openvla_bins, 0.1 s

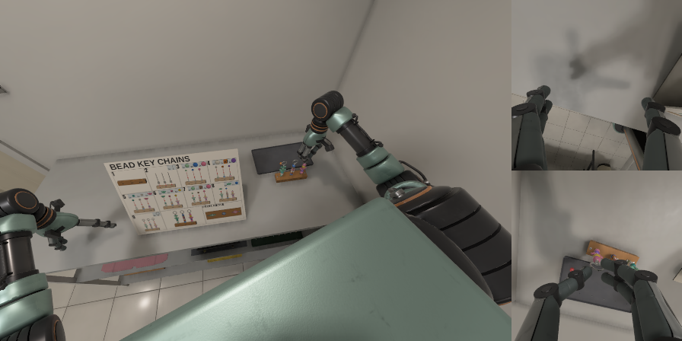R 215 -58 703, 0 58 81, -86 42 -30, 12, tips 0 -15 146, 12 14 146, -12 14 147. L -584 222 591, 0 58 81, 90 -36 26, 126, tips 0 75 145, 12 -74 147, -12 -74 147. Base. Camera 1486, 0 -58 -81

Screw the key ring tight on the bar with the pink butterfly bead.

129 128 128 128 104 94 25 128 128 128 128 128 128 128 128 128 128 128 128 128 128 128 255 128 128 128 128 128 128 128 128 128 128 128 128
